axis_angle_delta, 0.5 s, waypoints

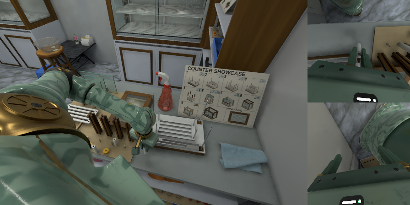R -9 -254 641, 1 0 -100, -32 95 -1, 110. L 277 294 929, 0 0 -100, -25 97 0, 14. Base. Camera 87 57 1518, 51 49 -71, 69 -72 0

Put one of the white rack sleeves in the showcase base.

right position: 0.0 0.0 0.0
left position: 3.0 -0.9 9.0; rotation: -0.03 0.02 -1.00 17.2; gripper: 1.0
base: 0.0 0.0 0.0
